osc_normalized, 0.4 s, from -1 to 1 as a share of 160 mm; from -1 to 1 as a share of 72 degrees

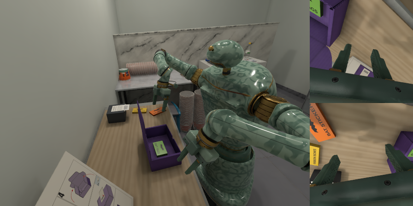R 476 -171 123, 25 4 -97, -17 99 0, 93. L 558 249 113, 46 -20 -87, -7 96 -25, 41. Base. Camera 768 559 567, -30 -83 -47, -92 38 -6

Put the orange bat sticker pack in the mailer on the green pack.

[-0.213, -0.532, -0.069, 0.002, 0.000, 0.035, -0.69, 0.000, 0.000, 0.000, 0.000, 0.000, 0.000, 0.26, 0.000, 0.000, 0.000]
